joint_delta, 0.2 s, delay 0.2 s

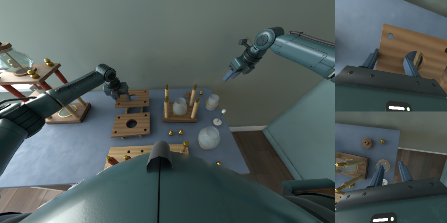R joints 91 55 -88 78 89 -72 3, 595 -348 203, 33 12 -94, 35 -94 0, 40. L joints 67 35 -72 72 61 -77 39, 608 240 70, 26 2 -97, 6 -100 0, 65. Torso joints 328. Base. Head -3 50. Camera 106 -4 532, 64 -3 -77, -5 -100 0

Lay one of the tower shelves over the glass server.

R501500500500500499500500 L579499509572541401546494 B500500500
